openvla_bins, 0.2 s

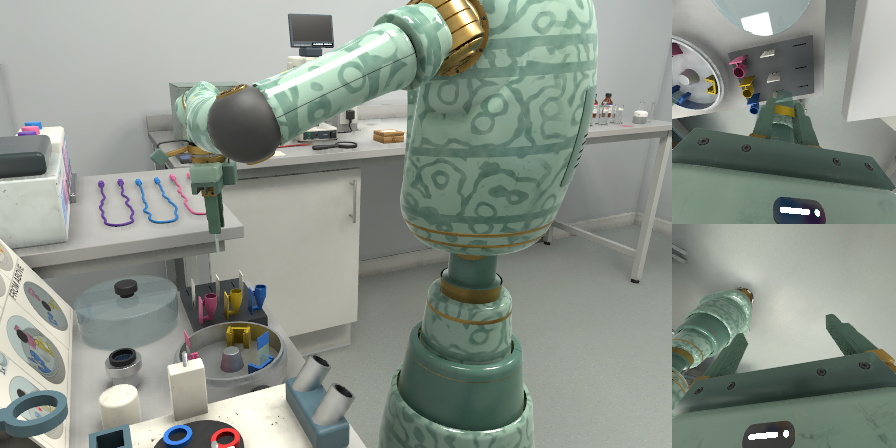R 349 -333 1555, -1 94 33, 41 -30 86, 110. L -220 0 952, 3 94 34, -3 -34 94, 25. Base. Camera 483, 1 -94 -33

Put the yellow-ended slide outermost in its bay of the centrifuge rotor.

128 128 128 128 128 128 255 140 137 100 128 203 154 48 128 128 128
